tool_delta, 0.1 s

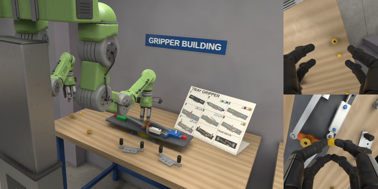R 43 557 1202, 0 100 0, -12 0 -99, 11, tips 18 -13 147, 18 15 146, -18 7 146, -18 -5 146. L -458 523 1440, 0 100 0, -56 0 83, 66, tips 18 41 147, 18 -41 147, -18 -41 147, -18 41 147. Base. Camera 1534, 1 32 95, 100 -4 0

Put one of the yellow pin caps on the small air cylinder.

R500500503500500500489t500507497i500489496m500492496r500509496 L500500500500500500501t500500500i500499500m500500500r500500500 B500500500
